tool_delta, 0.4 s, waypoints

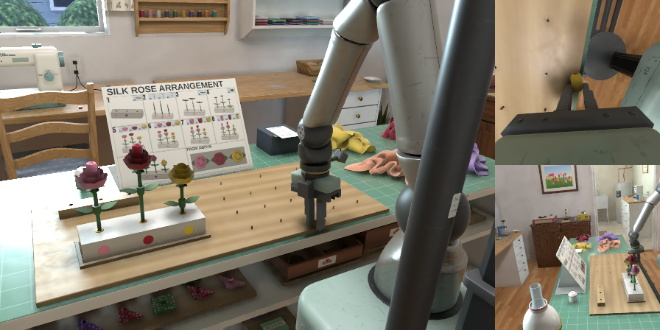R 176 498 840, 8 99 -9, 66 -12 -74, 20. Camera 526, 1 39 92, 100 -3 0

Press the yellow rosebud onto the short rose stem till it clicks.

R481491449502484499497
